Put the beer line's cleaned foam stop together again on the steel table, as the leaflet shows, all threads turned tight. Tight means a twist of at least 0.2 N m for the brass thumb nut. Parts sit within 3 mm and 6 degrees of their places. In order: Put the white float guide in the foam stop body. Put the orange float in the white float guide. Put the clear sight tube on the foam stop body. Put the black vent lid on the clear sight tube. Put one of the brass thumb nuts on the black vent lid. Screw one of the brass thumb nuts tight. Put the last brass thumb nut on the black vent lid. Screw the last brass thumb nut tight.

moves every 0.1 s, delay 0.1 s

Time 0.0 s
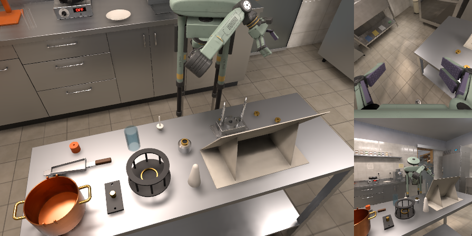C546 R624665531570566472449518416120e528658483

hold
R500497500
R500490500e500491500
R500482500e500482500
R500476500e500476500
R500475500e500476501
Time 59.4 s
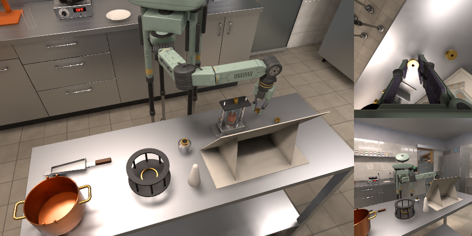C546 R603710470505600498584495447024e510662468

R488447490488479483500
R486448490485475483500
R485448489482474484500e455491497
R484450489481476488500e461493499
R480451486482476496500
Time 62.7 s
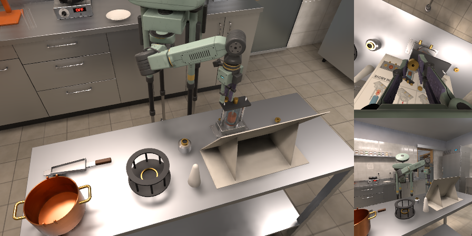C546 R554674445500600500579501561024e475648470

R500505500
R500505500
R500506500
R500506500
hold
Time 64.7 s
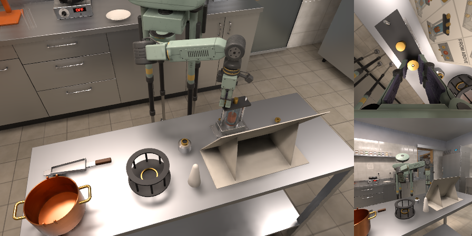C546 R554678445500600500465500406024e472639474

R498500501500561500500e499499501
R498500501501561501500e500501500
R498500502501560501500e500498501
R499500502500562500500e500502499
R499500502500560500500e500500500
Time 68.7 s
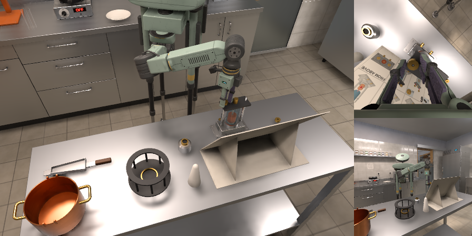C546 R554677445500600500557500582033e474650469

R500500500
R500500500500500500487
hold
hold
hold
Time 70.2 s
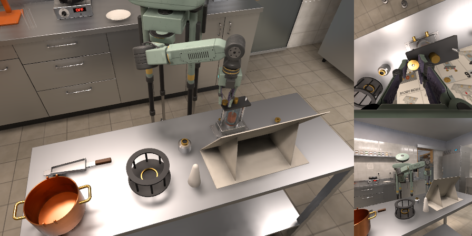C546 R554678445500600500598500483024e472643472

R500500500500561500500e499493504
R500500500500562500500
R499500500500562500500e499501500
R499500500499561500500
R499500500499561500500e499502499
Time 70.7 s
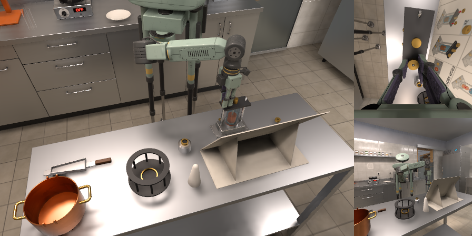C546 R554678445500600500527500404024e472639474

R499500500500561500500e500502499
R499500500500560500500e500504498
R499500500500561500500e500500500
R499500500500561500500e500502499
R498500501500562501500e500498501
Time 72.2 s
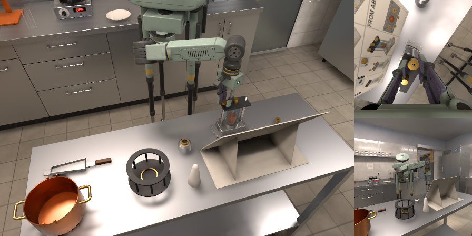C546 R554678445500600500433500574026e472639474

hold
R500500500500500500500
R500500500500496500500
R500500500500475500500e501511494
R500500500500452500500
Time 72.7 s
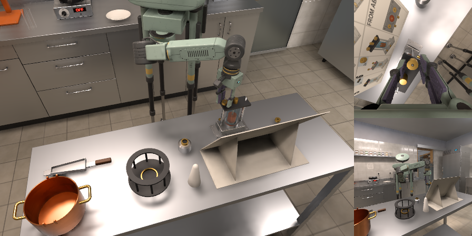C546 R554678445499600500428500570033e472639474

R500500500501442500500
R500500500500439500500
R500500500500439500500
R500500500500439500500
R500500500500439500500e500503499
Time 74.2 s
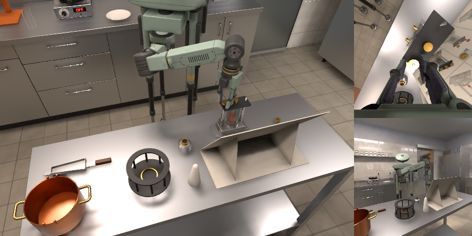C546 R554678445500600500583500444033e473648470

R500500500500440501500e501500500
R500500501500439500500e499498501
R500500500500440500500
R500500500500439500500
R501501500500443500500e501501499
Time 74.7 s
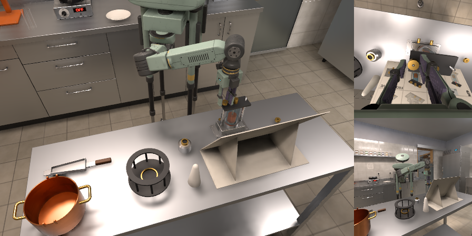C546 R554677445500600500586500550033e473648470

R500501499500464501500
R499499500e499494503
R500500500500498500500
hold
hold
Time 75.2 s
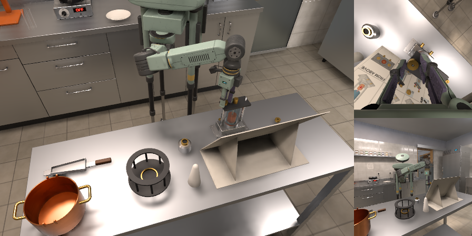C546 R554678445500600500557500582033e473648470

R500500500500501500487
hold
R500500500500500500500
hold
hold
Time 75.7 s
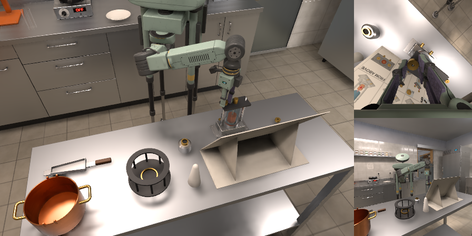C546 R554678445500600500557500582025e473648470

R500500500500500500491
R500500500500504500500
R500500500500525500500
R500500500500547500500
R500500500500559500500
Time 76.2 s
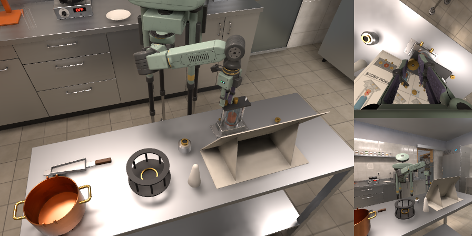C546 R554678445500600500582500558025e473646471

R500500500500562500500
R500500500499562500500
R499500500499561500500
R499500500500560500500e499492504
R499500500500560500504e501497501
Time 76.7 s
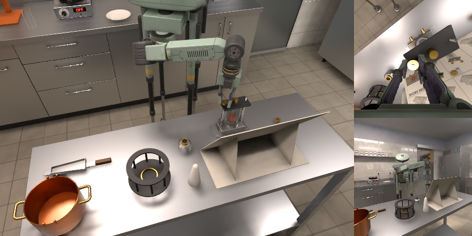C546 R554678445500600500592500461024e472639474

R499499500500561500500e501501499
R499499501500560500500e501503498
R499499501501561500500e501501499
R499499501501561500500e501501499
R499499501500561501500e501499500
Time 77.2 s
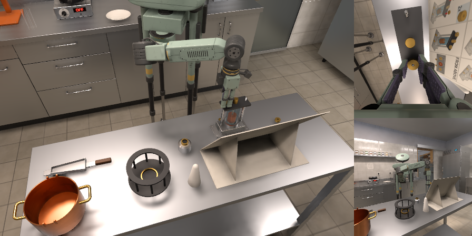C546 R554678445500600500504500400024e471639474

R499499501500561501500e501500500
R499499501500560500500e500499501
R499499501500560500500e500501500
R499499501500562500500e500499500
R499499501500560500500e500501499
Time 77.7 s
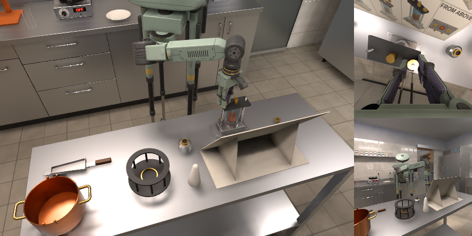C546 R554678445500600500412500453024e472639474

R499499500500560500500e500499500
R499499500500561500500e500500500
R499499501500562500500e500499501
R499499501500556500510e499499501
R499499501500535500509
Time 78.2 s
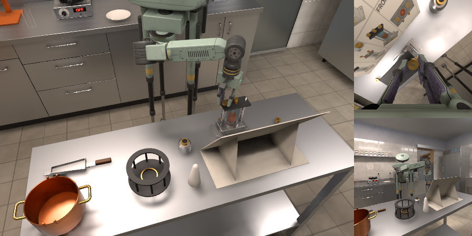C546 R554678445500600500419500559024e472639474

R499499500500513500500
R500500500
R500500500500496500500
R500500500500475500500
R500500500500452500500
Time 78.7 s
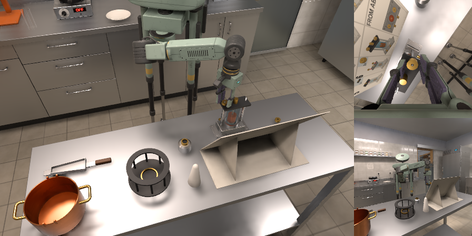C546 R554678445500600500429500571033e472638475

R501501500500441500500
R501500500500439500500e503519491
R500500500500439500500
R499500500500440500500
R500500500500439501500e501503499
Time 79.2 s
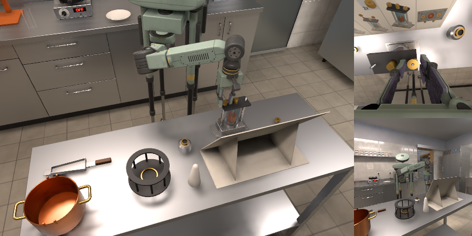C546 R554678445500600500408500461033e473648470

R500500500500439501500
R500500500500438500500e500500500
R500501500501438500500e499499501
R500500500500440500500
R501500500500439500500e500499500
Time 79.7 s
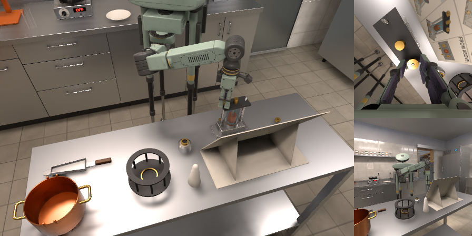C546 R554678445500600500484500401033e473648470

R500500500500439500500
R499500500500439500500e499497501
R500500500500440500500e500498501
R500499500500440500500
R501500500500439500500e501499500
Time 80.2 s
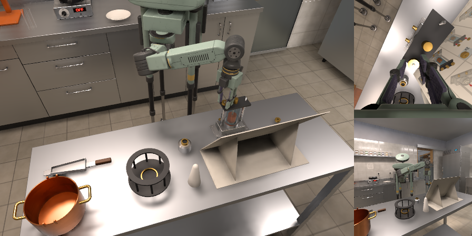C546 R554678445500600500582500443033e473648470

R500501500500440501500
R499500500500439501500e499496502
R500500500500438500500e500498501
R500499500500439500500
R500500500500443500500
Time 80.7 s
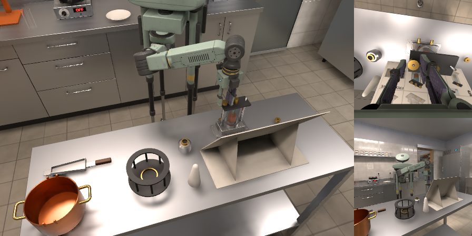C546 R554678445500600500581500558033e473649470

R500501500500464500500
R500500500500487500500
hold
hold
R500500500500501500487
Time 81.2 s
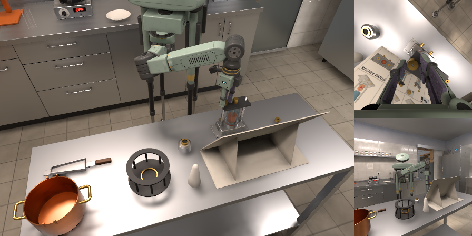C546 R554678445500600500558500581033e474651469

hold
hold
hold
R500500500500500500493
hold
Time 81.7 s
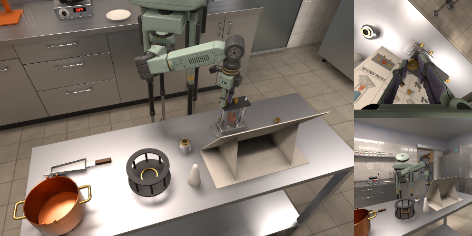C546 R554678445500600500559500581024e474651469

R500500500500504500500
R500500500500525500500
R500501500500547500500
R500501500500559500500
R500500500500561500500
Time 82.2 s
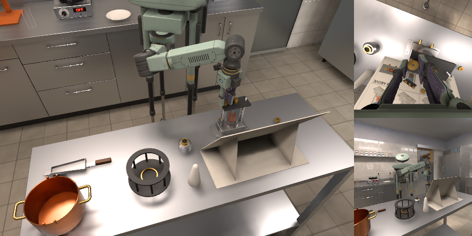C546 R554678445500600500593500536024e473647470

R500500500500561500500
R499501500500561500500
R499501500500561500500
R499501500500561500500
R499501500500561500500e498493504
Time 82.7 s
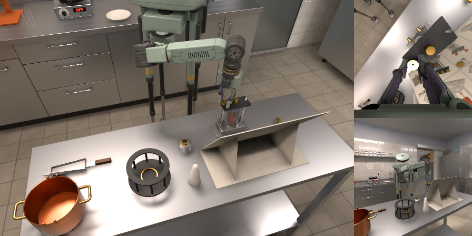C546 R554678445500600500580500440024e472641473

R499501500500560500500e499498501
R498501500500562500500e499501499
R498500500500562500500e499503498
R498500501500561501500e499501500
R498500501500560501500e500501500
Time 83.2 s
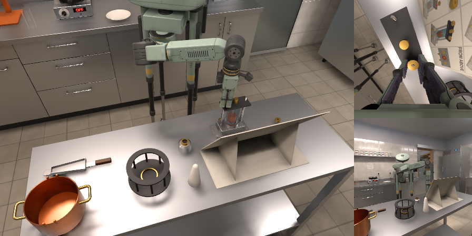C546 R554678445500600500480500402024e472639474

R498501501500560501500e500500500
R498501501500560501500e500501499
R498501502500561500500e499499500
R498500502500560500500e499500500
R499500502501561500500e500499501
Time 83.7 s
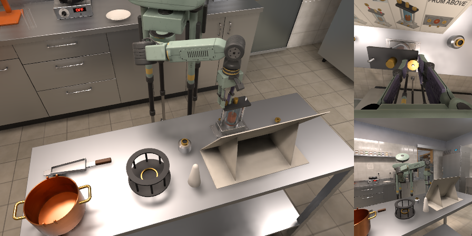C546 R554678444500600499403500475024e472639474

R499500502501561500500e501501499
R499501502501561500500e500500500
R499501502500557500510e500499500
R500500502500536500509
R500500501501514500500
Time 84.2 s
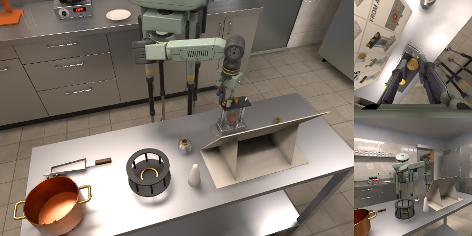C546 R554678445500600499430500572028e472639474

hold
R500500500500496500500
R500500500500474500500
R500500500500452500500
R500501500500442500500e503519490
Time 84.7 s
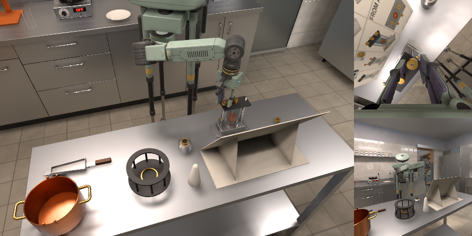C546 R554678445500600500418500557033e472640474

R500500500500439500500
R500500500500439500500
R500500500500438500500
R500501500500440501500e502503499
R501500500500439500500
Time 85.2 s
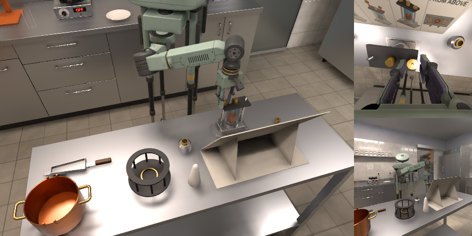C546 R554678445500600500419500442033e473648470

R500499500500439500500e500500500
R500500500500439500500e499498501
R500500500500439500500
R500500501500440500500e501498500
R500501500500439500500
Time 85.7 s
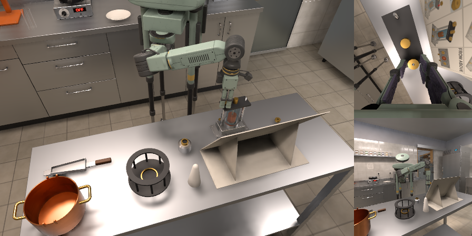C546 R554678445500600500507500400033e473649470

R500500500500439500500e499498501
R500500500500439500500e500498501
R500499500500438501500e501499500
R500500500500439500500e500498500
R500501500500440500500
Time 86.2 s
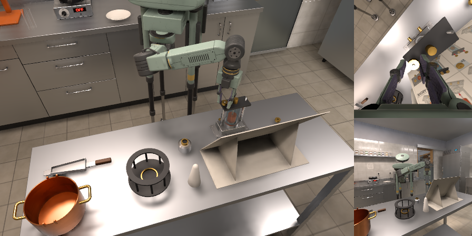C546 R554678445500600500593500463033e473648470

R499500500500439500500e499499501
R500500500500438500500e502499500
R500499500500440500500
R501500500500443500500
R500501499500463501500
